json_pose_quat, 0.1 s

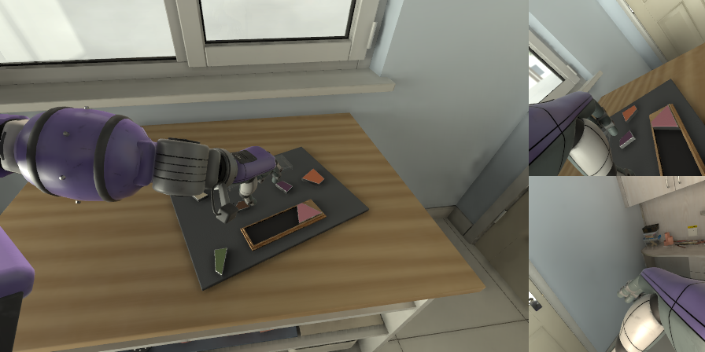R 353 -408 436, 74 -30 -60, -38 -92 0, 96, tips 15 -12 123, 21 106 124, 4 106 125, -13 107 122. L 485 263 80, 31 5 -95, -93 20 -30, 34, tips 15 -13 124, 15 -80 126, 6 -44 74, -10 -40 66. Base. Head 35 42. Camera 182 48 453, 61 43 -67, 58 -82 0
{"right": {"position": [0.353, -0.408, 0.436], "rotation": [0.086, 0.878, -0.174, 0.438], "gripper": 0.096, "thumb": [0.015, -0.012, 0.123], "index": [0.021, 0.106, 0.124], "middle": [0.004, 0.106, 0.125], "ring": [-0.013, 0.107, 0.122]}, "left": {"position": [0.485, 0.263, 0.080], "rotation": [0.138, -0.627, 0.762, -0.082], "gripper": 0.034, "thumb": [0.015, -0.013, 0.124], "index": [0.015, -0.080, 0.126], "middle": [0.006, -0.044, 0.074], "ring": [-0.010, -0.040, 0.066]}, "base": [0.000, 0.000, 0.000], "head": [0.614, 0.735]}

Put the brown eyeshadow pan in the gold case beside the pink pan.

{"left": {"position": [0.479, 0.283, 0.076], "rotation": [0.090, -0.780, 0.616, -0.070], "gripper": 0.035, "thumb": [0.015, -0.012, 0.124], "index": [0.015, -0.081, 0.126]}}
